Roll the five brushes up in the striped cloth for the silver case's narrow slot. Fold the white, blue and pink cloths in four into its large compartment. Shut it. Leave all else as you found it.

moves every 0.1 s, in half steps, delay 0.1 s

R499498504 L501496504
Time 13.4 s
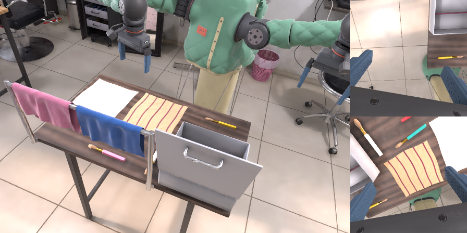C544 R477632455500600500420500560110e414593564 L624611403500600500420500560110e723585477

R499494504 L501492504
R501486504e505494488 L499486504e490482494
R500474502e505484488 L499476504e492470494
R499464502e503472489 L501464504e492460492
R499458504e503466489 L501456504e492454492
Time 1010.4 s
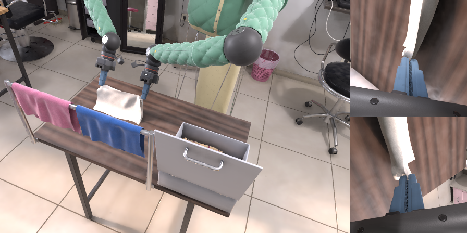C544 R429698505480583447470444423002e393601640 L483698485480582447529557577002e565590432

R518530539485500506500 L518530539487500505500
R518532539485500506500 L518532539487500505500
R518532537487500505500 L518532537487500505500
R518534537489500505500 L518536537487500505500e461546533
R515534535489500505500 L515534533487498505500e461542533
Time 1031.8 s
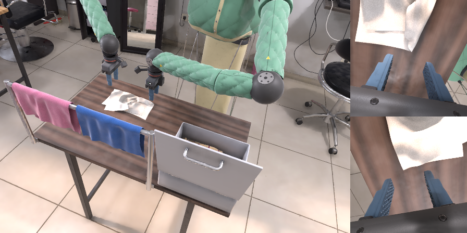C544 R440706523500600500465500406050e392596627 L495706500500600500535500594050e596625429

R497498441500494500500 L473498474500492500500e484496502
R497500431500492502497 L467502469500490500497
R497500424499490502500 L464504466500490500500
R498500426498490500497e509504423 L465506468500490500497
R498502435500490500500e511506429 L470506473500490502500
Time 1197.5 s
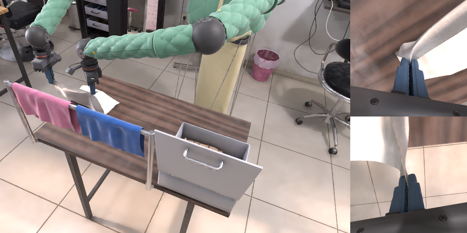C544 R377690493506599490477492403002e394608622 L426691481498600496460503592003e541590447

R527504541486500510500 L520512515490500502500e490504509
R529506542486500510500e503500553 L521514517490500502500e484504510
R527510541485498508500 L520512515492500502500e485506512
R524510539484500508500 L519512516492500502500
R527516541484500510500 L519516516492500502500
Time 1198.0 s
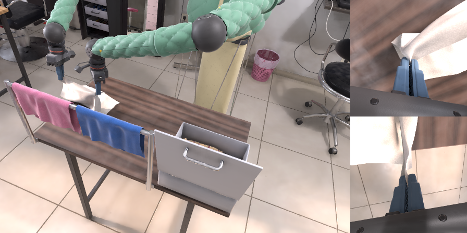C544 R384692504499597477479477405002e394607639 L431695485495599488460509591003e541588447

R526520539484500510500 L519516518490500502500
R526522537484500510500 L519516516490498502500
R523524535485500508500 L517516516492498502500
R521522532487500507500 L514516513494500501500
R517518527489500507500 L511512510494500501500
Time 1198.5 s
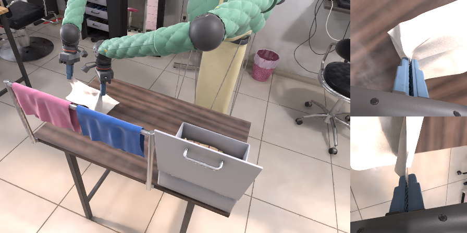C544 R390698513491593464481462409002e396608654 L435700490493598481460515590003e540589448

R515514519491500504500 L508508508
R512510515495500503500 L508506506496500501500
hold
hold
hold
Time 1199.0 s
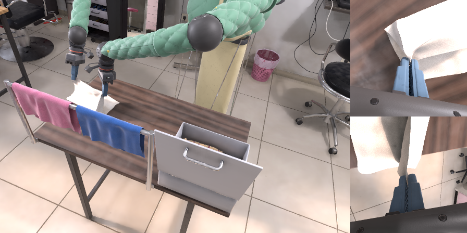C544 R392702517488590458483456412002e398608659 L436703492491597477460517590003e539590449

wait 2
R506502509497500503500 L508502506
R510508514491500506500 L514510513500502500500
R515516519485502508500 L520518520500506498500e488516511
R518520522484502508500 L521522519498506499500
R519524526484502510500 L520524520498506499500
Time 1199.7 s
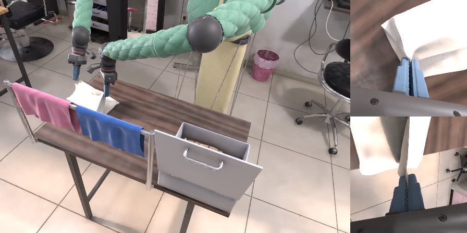C544 R393703518486588454484452414002e399609663 L437705493491597478461517590003e538591449

R517524525482502511500 L520528520500506498500
R516528523482502511500 L521532517503508495500
R516530523482502509500 L518532514505508495500
R516530521484500508500 L516530513505508495500
R513528519483500506500 L513530511505506497500e494528510
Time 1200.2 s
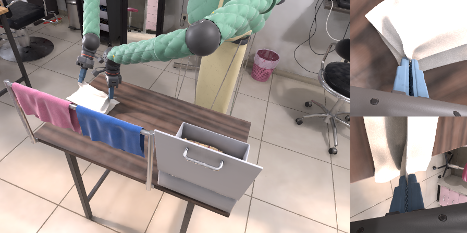C544 R398711524477577440488437424002e403614671 L441713499492598479468517593003e538596450

R510522516487500505500 L510522508505504497500
R508518515491500504500 L509516504503504497500
hold
R503500505 L506500499
hold
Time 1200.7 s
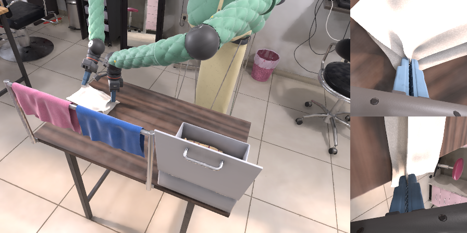C544 R400717527475569432491429430002e405618675 L443719501493598484473514595003e538599451

hold
R501498506 L504502501509500496500
R504498509 L507508502518500491500
R504500509 L509510502522500490500
R504500509 L509508502521500493500
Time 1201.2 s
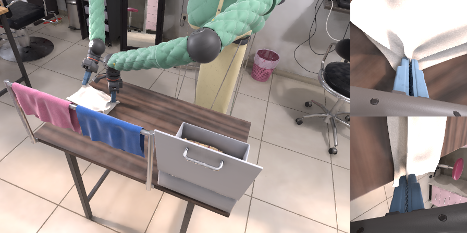C544 R400718528475569432491429430002e406618675 L444720502497600492474507596003e540602450

L506502500513498495500
R501496506
hold
hold
L506500499
hold
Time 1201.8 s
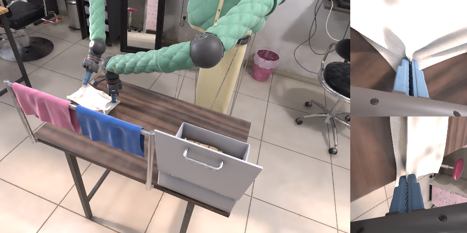C544 R400718529475569432490429430002e406618676 L444721502499600500473500596003e542606448

R501496504500502500514 L506500499500500500525
hold
hold
hold
hold
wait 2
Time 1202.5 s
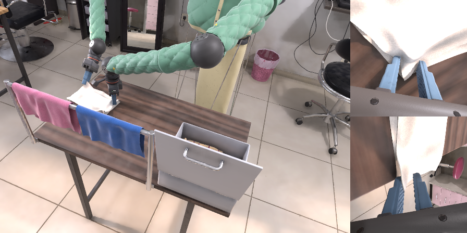C544 R400718529474569433490429431016e406618676 L444721502499600500473500596028e543606448

hold
R505492505 L502486500
R507488511 L502472500e489486505
R508482516 L502458501e490478502
R511480518 L503448503
R511480518 L506444499
R508480516 L509440496498500500500
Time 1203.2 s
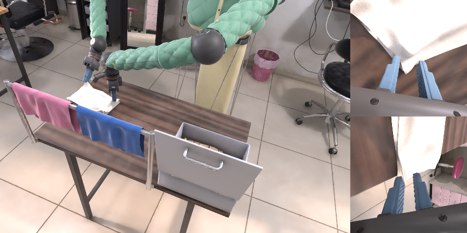C544 R401716531475569433490429431016e406615679 L444716502500600500473500596028e543600447

R506480509501500498500 L522438490499498502500
R503480503505500495500 L535434483e528458474
R500480502508500492500 L552428476499498502500
R499480502510500489500 L563426472499496504500
R498480500510502489500 L571430471499496504500
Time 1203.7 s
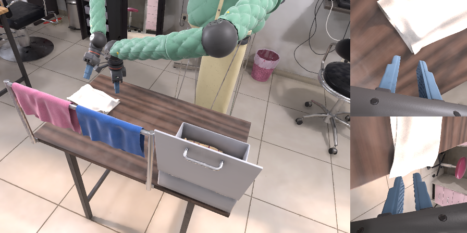C544 R402711534477572435487432428016e406611681 L451698499498600499472501596028e551588440

R496480501510502489500 L575436470499498502500e565458463
R494482501509502487500e493494487 L575442470499498502500e564458467
R492482502509502487500e489484480 L575448470499496502500e567464471
R494486501510500489500 L577454472499496502500e567468472
R491484498510500489500 L581454469499498502500
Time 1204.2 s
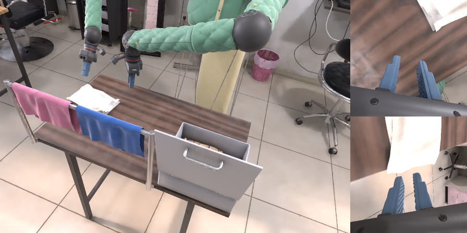C544 R400707534484580442479440423016e404606679 L470682491494600497469501595028e571576429

R496490499511502487500 L587458468499498502500
R496490499509502487500 L591458467499498502500
R498492499510502489500 L591460468499496502500e590476479
R498492499510504489500 L591464468499496502500e591474483
R498492499508506490500 L591466467499498502500e595478486
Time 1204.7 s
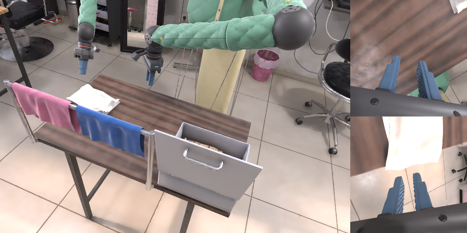C544 R398705534492586449472449418016e402603677 L492671483491599496467501594028e596567422

R495492497508508490500 L592468466499498502500e602482488
R495496497508508490500 L592470466499498502500
R495496497508508490500 L591472467499496502500
R496494499508508490500 L591474467
R497492497505508488500 L591476467498498500500e603492509
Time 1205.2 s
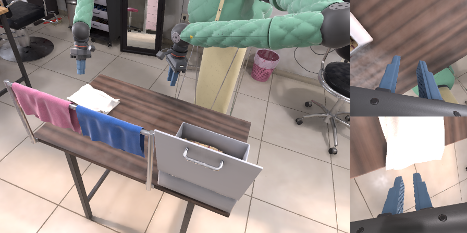C544 R396704533498590456462459417016e401603673 L516663474488599494464501593028e626562420

R497494497505506488500 L589476467e604490513
R497494497508506490500 L588474465499498502500e612496519
R497494495508508490500 L590476465e618502524
R497496495508508490500 L590478465500498502500e613508531
R497496495508508490500 L590478465e619512536
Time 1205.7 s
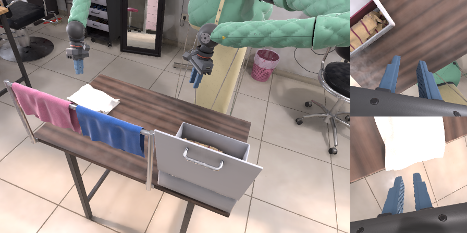C544 R395703532505592462453468418016e400604670 L539657465486599493463502593028e658561425

R497494495508508490500 L592478464e616516543
R497494495507508488500 L590480465500498502500e618520550
R497494495507506488500 L590480465e618524557
R499496494508506490500 L588482465498498500500e610530559
R497494495506506490500 L584482464498498500500e596532560
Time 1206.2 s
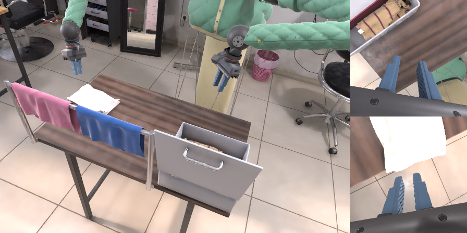C544 R394702530512594468444479420016e399606666 L563652455485599493462500592028e692566438

R497496495506506490500 L578486468e585532559
R497498495506506492500 L575488470500498502500e580534562
R499496494506506492500 L569488472
R499498496506506492500 L565490473
R497496497504506493500 L558492477
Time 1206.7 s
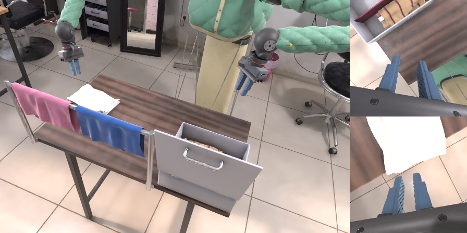C544 R393702529517594472439488422016e398606662 L581649448483598493460500592028e718576457

R497498497503504495500 L554494478
R497498497503504495500 L547494482499498502500
R500498498503504495500 L543494483
R500496498503502495500 L536494487
R500498498503502495500 L532496488
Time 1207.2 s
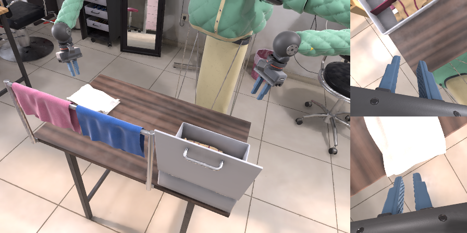C544 R392702528522594475435495424016e398607660 L597647441482598492460500592028e730584471

R500498498 L525496492
R500498500501502498500 L521496493
L514496497
hold
hold
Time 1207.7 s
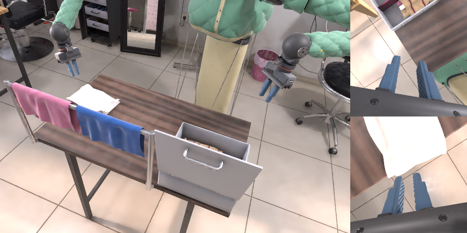C544 R392702527525594476433498425016e397608658 L603647438482598492460500591028e734587477

hold
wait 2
R499498502 L499498502
R497498503
R499498502
hold
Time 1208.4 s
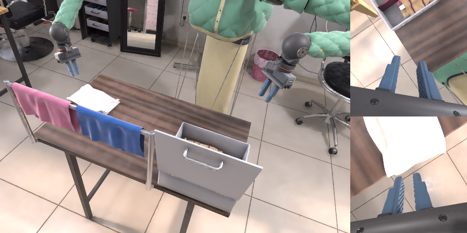C544 R391702527524594476433498425016e397608658 L602647438482598492460500591028e734586477

L500496502
R500498502500500500534
R499498502501502498500
R495498503502506493500
R492498502503508489500
R490498502505510486500
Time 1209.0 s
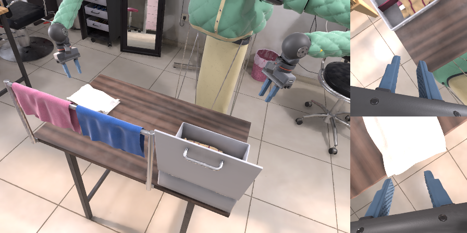C544 R390702527527593477431501427050e397608658 L602647438482598492460500591028e734586477

R488500503508512483500
R489502505508514482500
R489504505509516479500
R487504505509518477500e497512474
R486504503510518475500e496512468
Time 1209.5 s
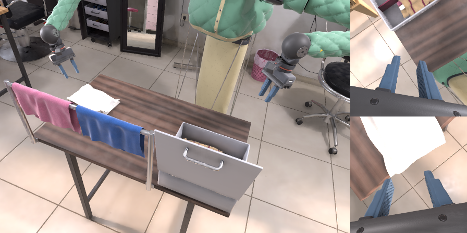C544 R388703528538590479425516436050e397610655 L602647438482598492460500591028e734586477

R486506503510518475500
R490506502511518477500
R490506502511518477500
R492506502509518477500
R492508502508518475500
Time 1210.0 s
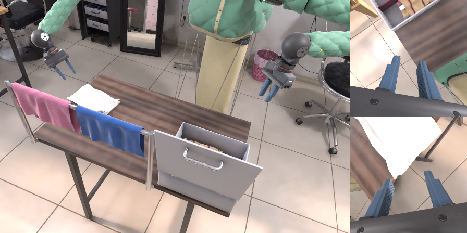C544 R384705528555581479422541453050e397613650 L602647438482598492460500591028e734587477

R494508501510518475500
R496510501510518475500
R496510501511518477500
R498510500509518477500
R500508500509518477500
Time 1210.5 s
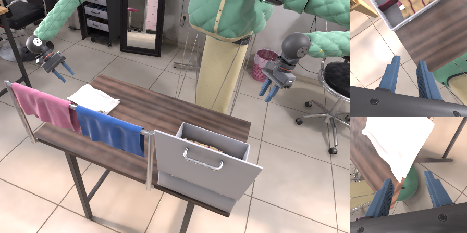C544 R382708528569569476427562471050e398619645 L602647438482598492460500591028e734587477

R500510502511518477500
R502510500511518477500e503518470
R504510499511518477500e506520476
R504512499511520477500e507524478
R504516499511520479500
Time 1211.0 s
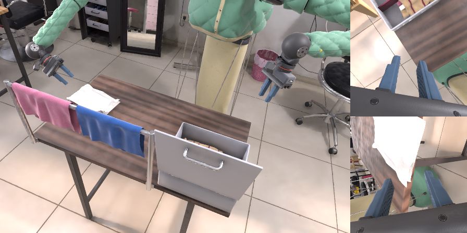C544 R382712528577556470439579489050e399623641 L602647438482598492460500591028e734586477

R504516499511520479500
R506516499511518479500
R504516499510516481500
R504514499511514485500
R504512499509514485500
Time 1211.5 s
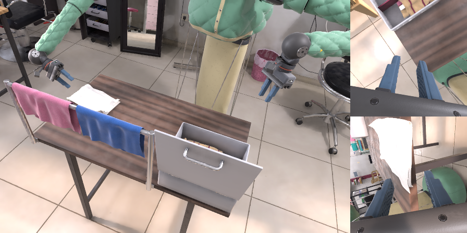C544 R383716527581545462453588505050e401629639 L602647438482598492460500591028e734586477

R506510499507512488500
R506512500505510488500e512532491
R504508499504508491500e514534490
R504506499504506493500e514532490
R502502500503506495500
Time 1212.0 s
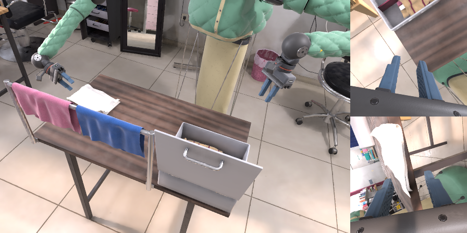C544 R384720526581538456465592516050e403635639 L602647438482598492460500591028e734587477

hold
hold
hold
R502496501
R504496499
R517498494e508520492
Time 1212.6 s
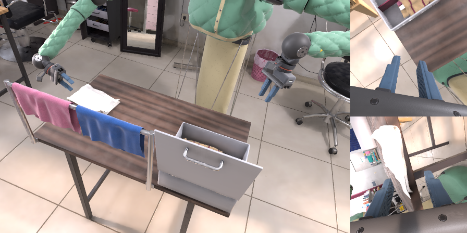C544 R384721526581537455467593518050e404637640 L602647438482598492460500591028e734586477

R530502486e513530495
R541506481
R544504478
R540502479
R531502484
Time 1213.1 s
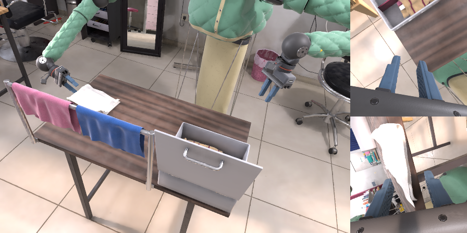C544 R392722522581537455467593518050e406640641 L602647438482598492460500591028e734586477

R518500491
hold
hold
hold
R500496502500500500497
hold
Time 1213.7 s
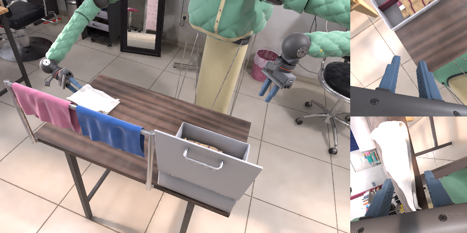C544 R396722520581537455467593518050e406641641 L602647438482598492460500591028e734586477

hold
R500498502500500500497
hold
R502498501500500500497
hold
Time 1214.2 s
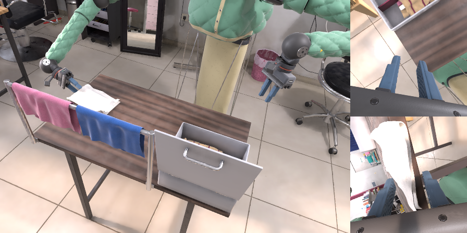C544 R396722520581537455467593518044e406641641 L602647438482598492460500591028e734586477

R500496502500500500497
hold
R500498502500500500497
hold
R500498502500500500497
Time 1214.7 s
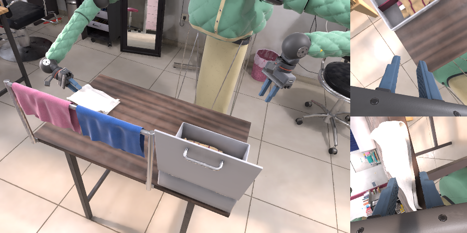C544 R396722520581537455467593518035e406641641 L602647438482598492460500591028e734586477

hold
R500496502498500500497
hold
R502498501500500500497
hold
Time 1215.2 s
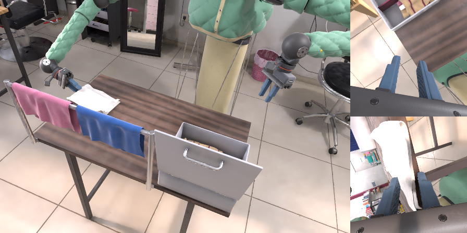C544 R396722520581537455467593518026e406641642 L602647438482598492460500591028e734586477

R500498500500500500497
hold
R500496502500500500497
hold
R500496502500500500497
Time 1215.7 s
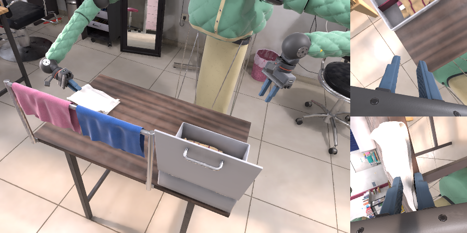C544 R396722520581537455467593518020e406641641 L602647438482598492460500591028e734586477

hold
R502498501500500500497
hold
R500498502500500500497
hold
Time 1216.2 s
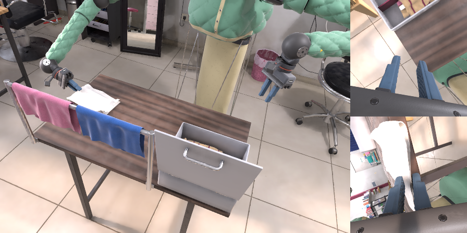C544 R396722520581537455467593518014e406641641 L602647438482598492460500591028e734586477

R500496502498500500497
hold
R500500502500500500497
hold
R500502502
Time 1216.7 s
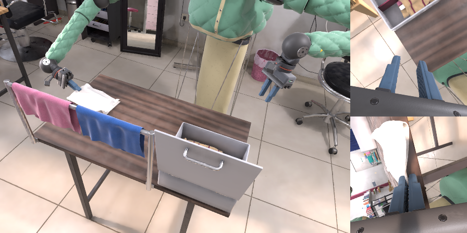C544 R396722520581537455468593517003e406641641 L602647438482598492460500591028e734586477

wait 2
R500502502500500502507
R499498504
R493490506503500505500
R487480507505498511500
R484470508508496515500
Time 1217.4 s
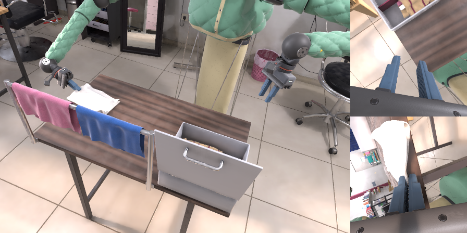C544 R396721520581538455467592518003e406641642 L602647438482598492460500591028e734586477

R480464511508496516500
R478462512508496516500e482458501
R480462509508496516500e483462498
R478460510508496516500
R482462509508494516500
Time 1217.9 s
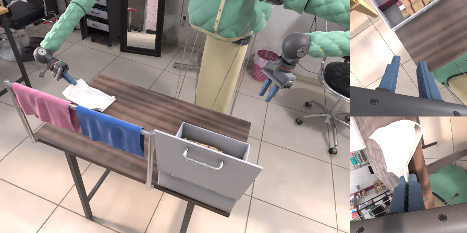C544 R390713522576553461453585523003e402630645 L602647438482598492460500591028e734587477

R480462509509494518500
R484466508509496518500
R484466508509496518500
R485468508509496518500
R487470507509496518500
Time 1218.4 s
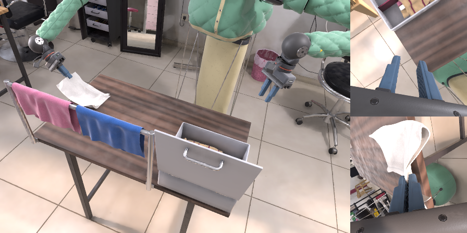C544 R385704524568567469439574527003e399622648 L602647438482598492460500591028e734587477

R489474507506498515500
R491478506505498513500
R493482504505498511500
R497486503504498509500
R499492502
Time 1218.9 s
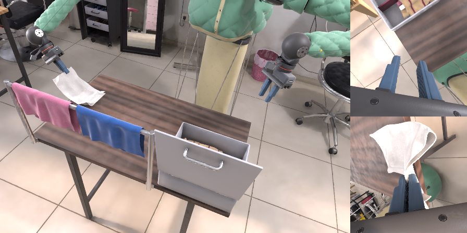C544 R382698525558577475429564530003e398616650 L602647438482598492460500591028e734587477

R500494502
hold
hold
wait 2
R484496508
R470496514e496496484
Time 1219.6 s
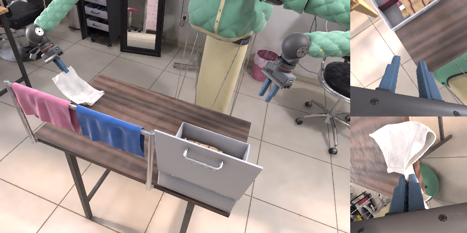C544 R382697525557579476428562530003e398615650 L602647438482598492460500591028e734587477

R480494509501500504500e497494488
R497492503502500510500
R510490498505500513500
R514488497506500515500
R517486494506500517500
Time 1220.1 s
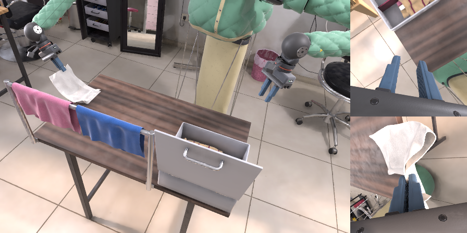C544 R378696526553582477424557532003e397613650 L602647438482598492460500591028e734586477

R519486493509500518500
R521488493510500522500
R523492492510500524500
R525494492511500526500
R525498492511500526500
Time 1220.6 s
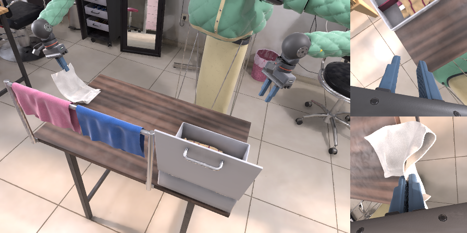C544 R383694525539591483416542535003e396609651 L602647438482598492460500591028e734586477

R526500489511500526500
R526500489511500526500
R526500489511500526500e494494467
R528498489511500526500
R528498489511500526500
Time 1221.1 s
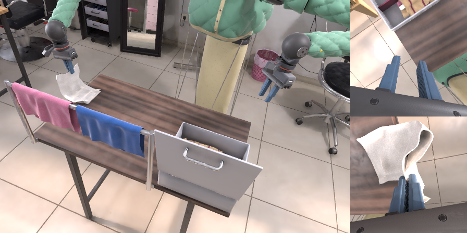C544 R390695521513599494409515538003e395607647 L602647438482598492460500591028e734586477

R527500491513500526500
R525502492512500524500
R526504489510500524500
R524508490511502526500
R524510490511502526500
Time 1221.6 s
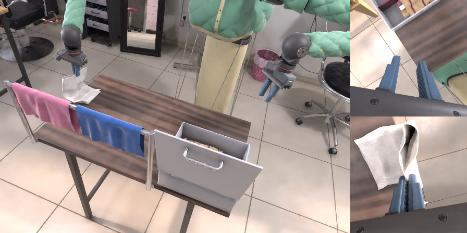C544 R397696518490599504408489538003e394608638 L602647438482598492460500591028e734586477

R524514490511502526500
R524516490511502526500
R525516492513502526500
R523516492513500526500e504514435
R520516491510500524500
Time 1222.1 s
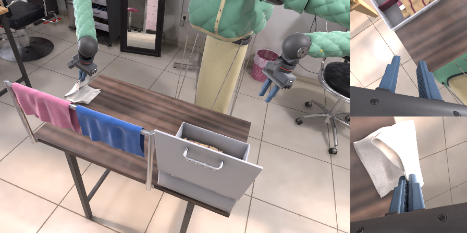C544 R403700515467593514415464538003e395612625 L602647438482598492460500591028e734586477

R518516491510500524500
R519518495509500520500
R517518496509500518500
R514516497506500517500
R511514495506500515500
